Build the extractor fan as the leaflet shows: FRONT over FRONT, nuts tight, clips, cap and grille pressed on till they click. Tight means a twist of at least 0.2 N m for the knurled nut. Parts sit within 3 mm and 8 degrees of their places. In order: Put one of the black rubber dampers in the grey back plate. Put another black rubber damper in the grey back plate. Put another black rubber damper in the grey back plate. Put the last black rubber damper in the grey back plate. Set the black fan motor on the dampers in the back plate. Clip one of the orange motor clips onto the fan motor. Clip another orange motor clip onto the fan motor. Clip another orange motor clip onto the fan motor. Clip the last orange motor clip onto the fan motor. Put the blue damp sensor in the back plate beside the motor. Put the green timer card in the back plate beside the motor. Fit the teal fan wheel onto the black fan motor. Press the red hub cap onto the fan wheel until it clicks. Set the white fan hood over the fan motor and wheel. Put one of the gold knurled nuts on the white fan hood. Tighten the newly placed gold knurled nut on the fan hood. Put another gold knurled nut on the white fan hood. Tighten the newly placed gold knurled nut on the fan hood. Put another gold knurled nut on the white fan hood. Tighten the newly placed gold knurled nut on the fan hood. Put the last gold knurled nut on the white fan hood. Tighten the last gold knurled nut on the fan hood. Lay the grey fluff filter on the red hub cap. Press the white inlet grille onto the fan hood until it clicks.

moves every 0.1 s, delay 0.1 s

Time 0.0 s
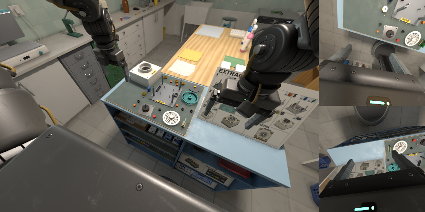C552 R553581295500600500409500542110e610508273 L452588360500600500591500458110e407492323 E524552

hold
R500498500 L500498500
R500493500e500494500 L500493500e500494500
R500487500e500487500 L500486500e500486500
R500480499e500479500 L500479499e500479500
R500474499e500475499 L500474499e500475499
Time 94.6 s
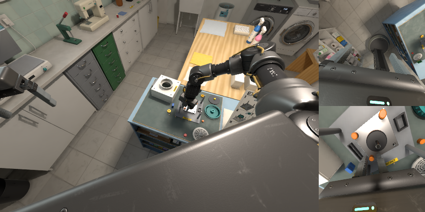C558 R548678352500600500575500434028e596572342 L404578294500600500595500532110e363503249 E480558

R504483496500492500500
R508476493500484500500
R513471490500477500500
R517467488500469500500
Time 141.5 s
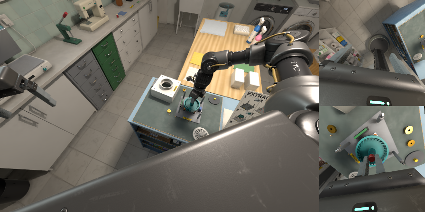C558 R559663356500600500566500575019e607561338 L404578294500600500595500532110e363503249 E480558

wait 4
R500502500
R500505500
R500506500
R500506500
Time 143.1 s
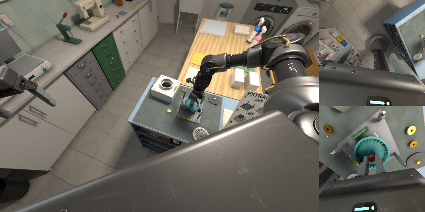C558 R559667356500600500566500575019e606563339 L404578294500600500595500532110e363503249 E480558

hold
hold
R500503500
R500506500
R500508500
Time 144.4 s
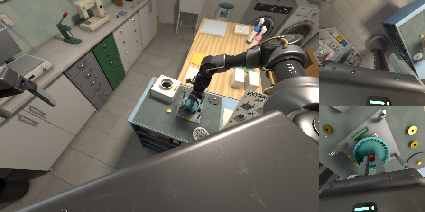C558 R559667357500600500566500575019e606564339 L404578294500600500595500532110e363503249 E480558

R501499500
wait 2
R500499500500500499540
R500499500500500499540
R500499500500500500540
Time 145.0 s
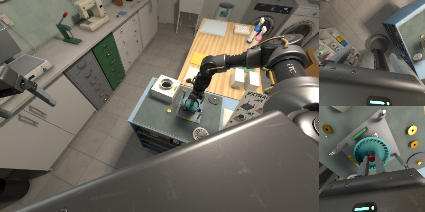C558 R559668356500600500566500575019e606564339 L404578294500600500595500532110e363503249 E480558

R500499499500500500540
R500500499500500500540
R500500500500500500540
R500500500500500500535
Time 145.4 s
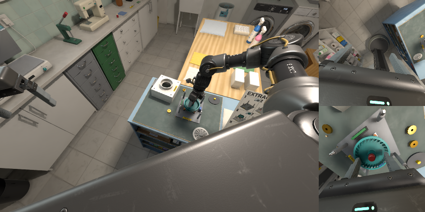C558 R559667356500600500567500575075e606564339 L404578294500600500595500532110e363503249 E480558

hold
hold
hold
R499499501
R495493505500501500500
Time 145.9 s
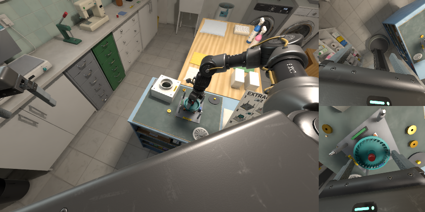C558 R559667356500600500567500575110e606564339 L404578294500600500595500532110e363503249 E480558

R489486510500503500500
R480481517500504500500
R474481522500506500500
R466480529500507500500
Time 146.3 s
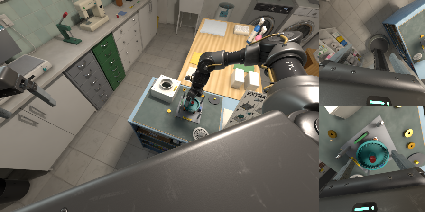C558 R556663360500600500569500573110e603562341 L404578294500600500595500532110e362503249 E480558

R462482534500509500500e459490517
R458487538500510500500
R458494538500510500500
R457499537501509500500
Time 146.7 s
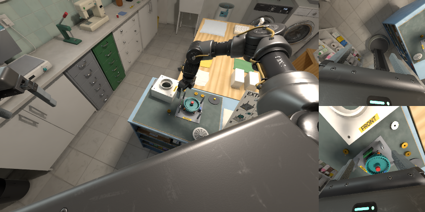C558 R542657372500600500576500565110e589559347 L404579294500600500595500532110e362504249 E480558

R458500537501509500500
R461500535501509499500
R464500533501509500500
R469500527501507500500
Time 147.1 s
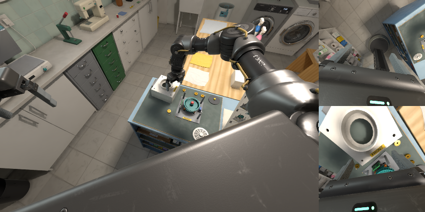C558 R527657386500600500584500555110e568561351 L404579294500600500595500532110e362504249 E480558

R476500522501505500500
R484500514500503500500
R491500509500502500500
R496500504
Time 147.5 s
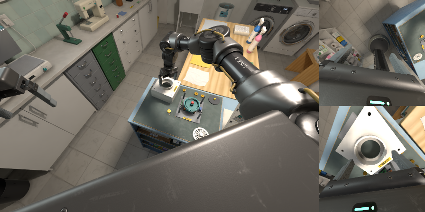C558 R517657395500600500587500548110e551563351 L404579294500600500595500532110e363504249 E480558

R499500503501501500500
R500500501
hold
hold
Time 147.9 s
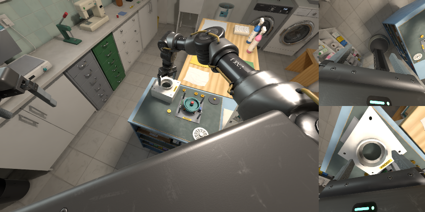C558 R516657396500600500588500547110e548564350 L404579294500600500595500532110e362504249 E480558

hold
R500506500
R500511500
R500517499
R500516500
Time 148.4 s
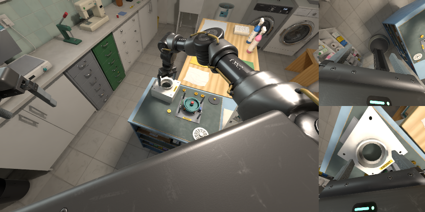C558 R516659396500600500588500547110e548565350 L404579294500600500595500532110e362504249 E480558

R501516500
R501512500
R500507500
hold
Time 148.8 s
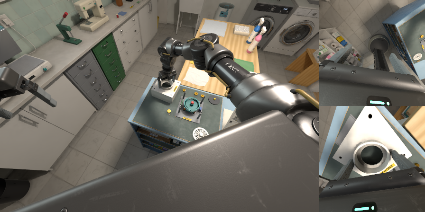C558 R516665396500600500588500547110e546569349 L404579294500600500595500532110e363504249 E480558

hold
hold
R500500500500500500460
R500500500500500500460
R500500500500499500460
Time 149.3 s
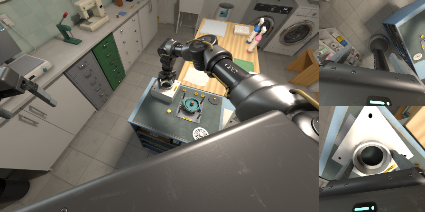C558 R516665396500600500588500547107e545570349 L404579294500600500595500532110e363504249 E480558

R500500500500499500460
R500500500500500500490
R500500500500500500490
R500496500500500500490
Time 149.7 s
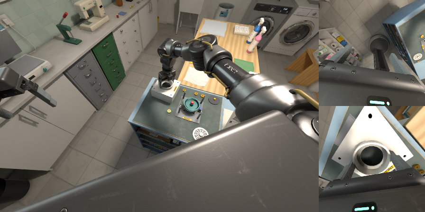C558 R516665396500600500588500548096e545570349 L404579294500600500595500532110e362504249 E480558

R500489500
R502479499500501500500
R503468497500503500500
R507457494500507500500
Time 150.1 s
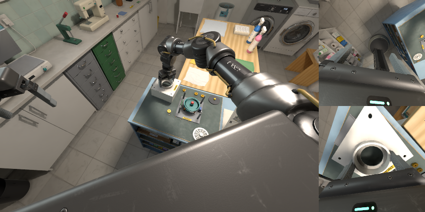C558 R516661396500600500588500547096e547567349 L404579293500600500595500532110e363504248 E480558

R512447489500511500500e536462506
R518443485500516500500e541453504
R523445480500521500500e545449501
R528452475499526500500e546453496
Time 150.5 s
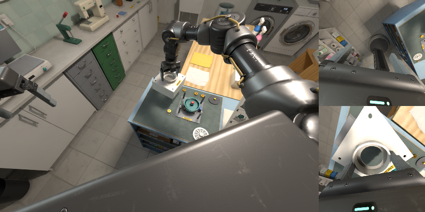C558 R521642392501600501595499532096e559554351 L404579293500600500595500532110e363503249 E480558

R532461471499529500500e545461493
R533472470499531500500e545474491
R533480470499531500500e544478489
R534490470499532500500e543486488
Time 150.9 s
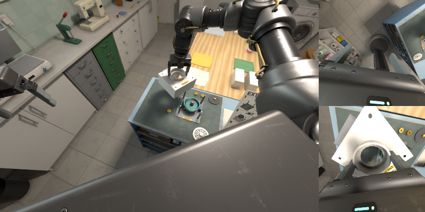C558 R532628382500600501600500495096e576539349 L404578294500600500595500532110e363503249 E480558

R534498469499532500500e541495488
R534504469499532500500e540505488
R533509470499531500500e540509487
R532512471500530500500e538510486
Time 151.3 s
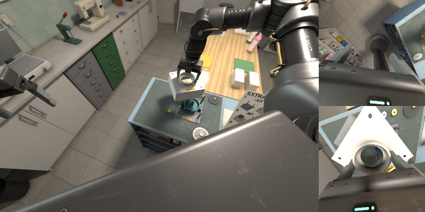C558 R544628370500600500589500455096e592536344 L404578294500600500595500532110e363503249 E480558

R530515473500528500500
R526515475499525500500
R522514480499521500500
R516511486500515500500
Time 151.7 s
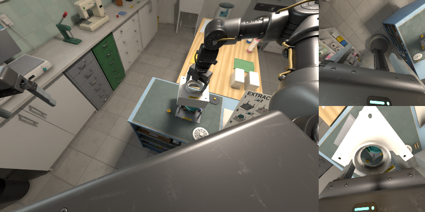C558 R555633360500600500567500426096e605541339 L404578294500600500595500532110e362503249 E480558

R510508490500510500500
R505504494500505500500
R502501497
hold
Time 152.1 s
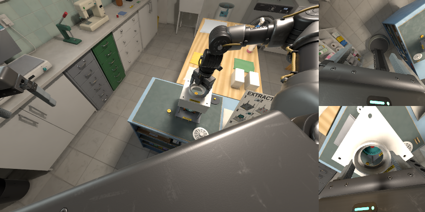C558 R559637357500600500558500418096e610544336 L404578294500600500595500532110e362503249 E480558

hold
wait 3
R500503500
R500508499
R500516499
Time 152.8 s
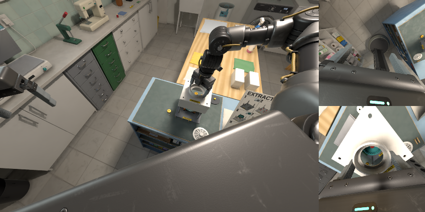C558 R559638357500600500558500418096e610544337 L404578294500600500595500532110e363503249 E480558

R500521499500501500500
R500527500
R500530500
R500530499e494514505
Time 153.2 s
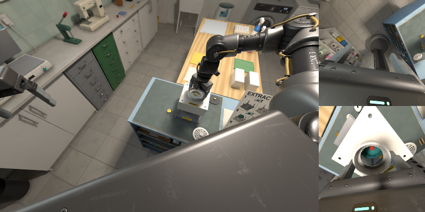C558 R559646357500600499557499418096e609549337 L404578294500600500595500532110e363503249 E480558

R500526499
R500519499
R501513500
R500508500
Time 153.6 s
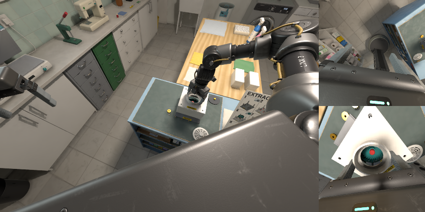C558 R559656357500600499557499418096e607554339 L404578294500600500595500532110e363503249 E480558

R500505500
R499503499
R499503498
R499502498
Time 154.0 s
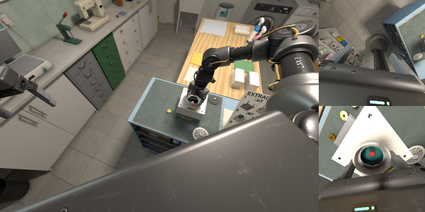C558 R559659357500600500557500418096e607556339 L404578294500600500595500532110e362503249 E480558

R500502499
hold
R500501500
R500500500
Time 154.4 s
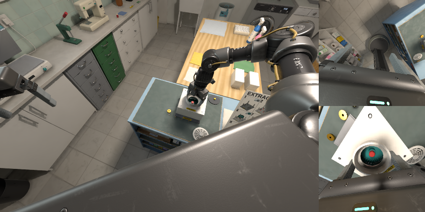C558 R559660357500600499557500418096e606557339 L404578294500600500595500532110e362503249 E480558

hold
hold
R500501500
R500505500
R500507500
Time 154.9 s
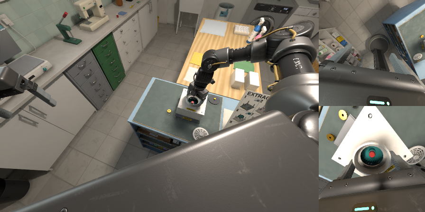C558 R559661357500600499557500418096e606557339 L404578294500600500595500532110e363503249 E480558

R500506499
hold
hold
hold
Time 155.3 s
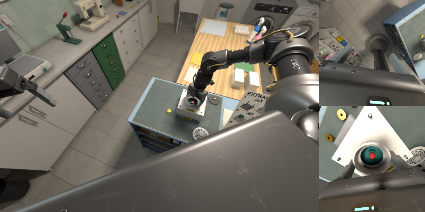C558 R559663357500600500557500418096e606558339 L404578294500600500595500532110e363503249 E480558

hold
R500500500
hold
R500501500500500500514
R500501500500500500511
hold
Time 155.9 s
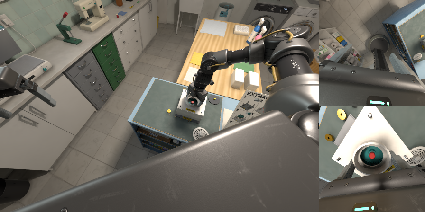C558 R559663357500600500557500418096e606558340 L404578294500600500595500532110e362503249 E480558

hold
R500496500
R500489500
R500482500
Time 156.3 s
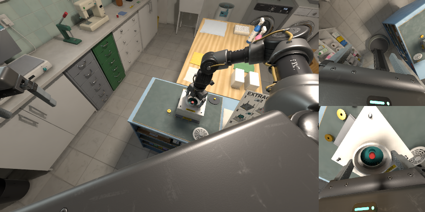C558 R559663357500600500557500418107e606558339 L404578294500600500595500532110e363503249 E480558

R500478499
R499476503500498500500
R499475510500494500500
R497480520500489500500
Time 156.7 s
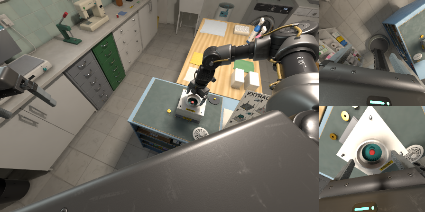C558 R559655357500600500558500418107e607554339 L404578294500600500595500532110e363503249 E480558

R496490528500484500500e485488507
R494502538499477500500e477495512
R492511546500472500500e468501515 Le500499500
R491519553500468500500
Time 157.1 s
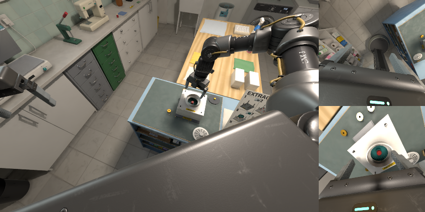C558 R558650367500600500573500431107e603550341 L404578294500600500595500532110e363503249 E480558

R491525555501467500500
R492530552501469500500
R494532545501473500500e455528511
R495534535501478500500e459533507
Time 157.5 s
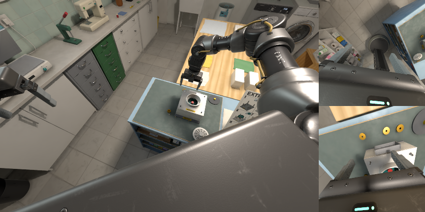C558 R555659386500600499594500466107e587555347 L404579294500600500595500532110e363503249 E480558

R496535526501484500500e463535503
R497533517501490500500e471534499
R499530508501495500500e480531498
R500523502
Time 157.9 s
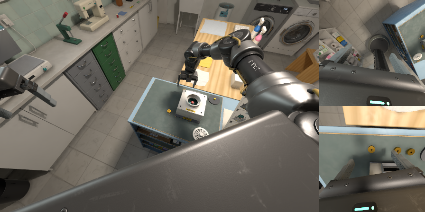C558 R553672398500600499599500489107e572568349 L404579294500600500595500532110e363503249 E480558

R501516500
R500510499
R501505499
R500503500
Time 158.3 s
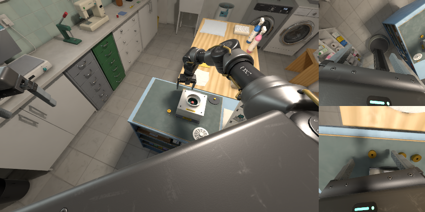C558 R553679398500600500600500491107e569574349 L404578294500600500595500532110e363503249 E480558

hold
R500501500
hold
hold
R500499500500500500460
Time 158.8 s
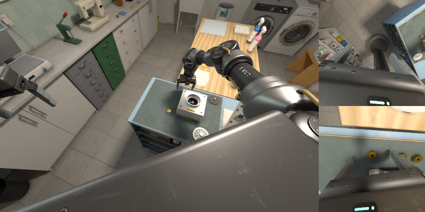C558 R553679398500600500600500491107e569575348 L404578294500600500595500532110e363503249 E480558

R500499500500500500460
R500500500500500500460
R500500499500500500460
R500500499500500500460
R500500500500500500466
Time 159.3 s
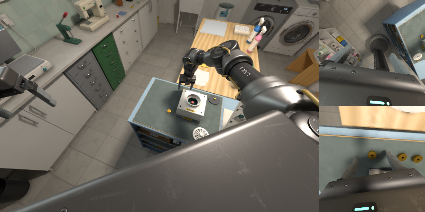C558 R553679398500600500600500491074e569575348 L404578294500600500595500532110e363503249 E480558

R500500500
hold
R500502500
R501505500
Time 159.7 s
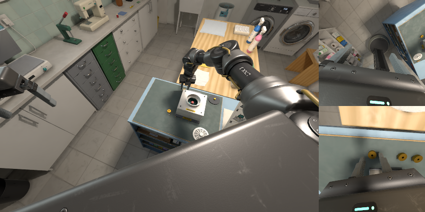C558 R553679398500600500600500491040e569575349 L404578294500600500595500532110e363503249 E480558

R501510500
R501511500
R500511500
R500509500
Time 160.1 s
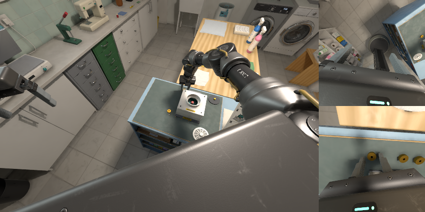C558 R553682398500600500600500491040e567577348 L404578294500600500595500532110e363503249 E480558

R500507500
hold
hold
hold
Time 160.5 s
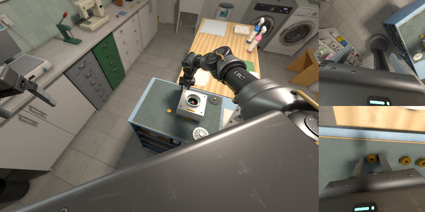C558 R554685398500600500600500491040e565580347 L404578294500600500595500532110e363503249 E480558

R500500500500500500460
hold
hold
hold
hold
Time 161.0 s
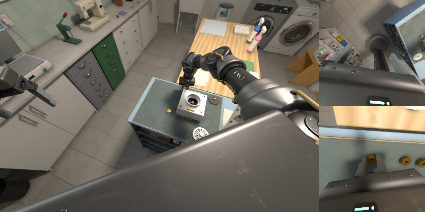C558 R554685398500600500600500491025e565580347 L404578294500600500595500532110e363503249 E480558

hold
R500496499
R500489499
R500479500
R500470500
